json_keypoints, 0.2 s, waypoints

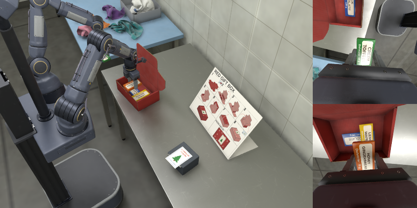R 495 -25 917, 0 0 -100, 0 -100 0, 57. L 432 185 1030, 0 0 -100, -100 -1 0, 49. Base. Camera -131 -1206 2127, 38 57 -72, 81 -58 -3
{"right": {"points": [495.1, -24.9, 1036.8, 494.9, 13.5, 916.7, 494.9, -63.9, 916.9]}, "left": {"points": [431.7, 184.4, 1150.5, 396.9, 184.1, 1030.5, 466.2, 185.1, 1030.5]}, "base": [0.0, 0.0, 0.000]}

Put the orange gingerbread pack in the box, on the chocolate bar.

{"right": {"points": [519.3, 19.5, 1033.1, 519.3, 55.9, 913.1, 519.2, -16.7, 913.1]}, "left": {"points": [440.0, 200.0, 1105.6, 407.4, 200.0, 985.6, 472.0, 200.5, 985.5]}, "base": [-0.2, 0.1, 0.000]}
